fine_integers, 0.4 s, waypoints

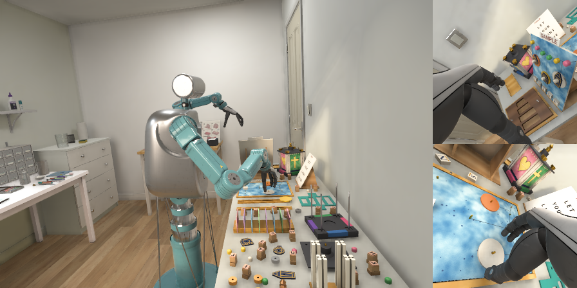R 471 -67 38, 0 1 -100, 69 72 1, 63, tips 15 7 125, 21 86 126, 4 85 125. L 360 400 334, 0 0 -100, -99 17 0, 96, tips 15 12 123, 21 -106 124, 4 -106 125. Base. Camera 157 -1327 507, 4 98 -17, 99 -6 -8
47122,-6679,3834,11673,29140,110,6318,1489,714,12465,2149,8597,12571,395,8466,12537,35969,40020,33359,20232,-24017,-1,9600,1521,1198,12310,2118,-10567,12424,410,-10621,12529,0,0,0

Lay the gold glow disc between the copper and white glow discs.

48704,-10054,6092,18356,25462,36,7184,1498,338,12457,2143,8980,12560,398,8968,12528,35962,40029,33361,20235,-24017,1,9600,1521,1198,12310,2118,-10567,12424,410,-10621,12529,0,0,0
